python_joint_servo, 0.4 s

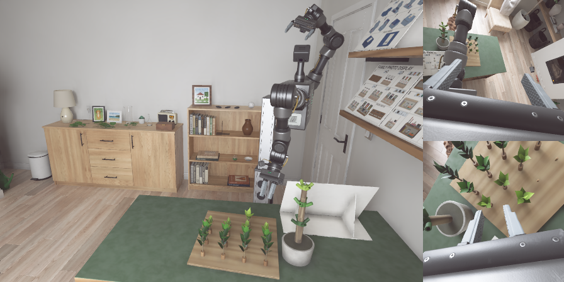R joints 4 105 -95 128 -10 -53 32, 25 -646 1013, -12 -51 -85, -90 42 -12, 36. L joints 154 -6 -38 77 -58 44 159, 29 -176 1772, -32 -74 -59, -93 13 35, 110. Torso joints 932. Base. Camera 248 -1785 1627, -39 87 -29, 91 41 1
right.servo_j([0.072, 1.840, -1.651, 2.242, -0.174, -0.932, 0.562])
right.gripper.move(0.036)
left.servo_j([2.686, -0.111, -0.668, 1.342, -1.021, 0.765, 2.767])
left.gripper.move(0.110)
torso.move(0.932)
base.move(0.000, 0.000, 0.000)

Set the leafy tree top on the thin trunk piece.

right.servo_j([0.016, 1.432, -1.803, 2.098, 0.039, -1.374, 0.388])
